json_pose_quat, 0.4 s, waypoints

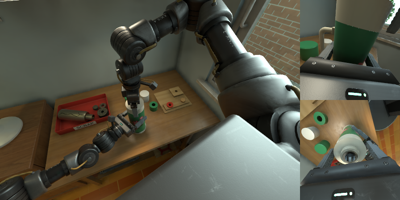R 447 -170 210, -1 0 -100, -90 44 1, 98. L 451 -183 130, 24 -97 1, -97 -24 1, 82. Base. Camera 115 -42 658, 55 -35 -76, -54 -84 0
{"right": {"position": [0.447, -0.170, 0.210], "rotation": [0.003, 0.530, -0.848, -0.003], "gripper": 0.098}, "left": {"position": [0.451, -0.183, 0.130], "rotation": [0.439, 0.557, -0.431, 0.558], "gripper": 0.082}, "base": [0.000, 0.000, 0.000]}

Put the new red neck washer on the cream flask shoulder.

{"right": {"position": [0.447, -0.174, 0.258], "rotation": [0.003, 0.563, -0.827, -0.003]}, "left": {"position": [0.451, -0.182, 0.130], "rotation": [0.438, 0.556, -0.432, 0.559], "gripper": 0.072}}
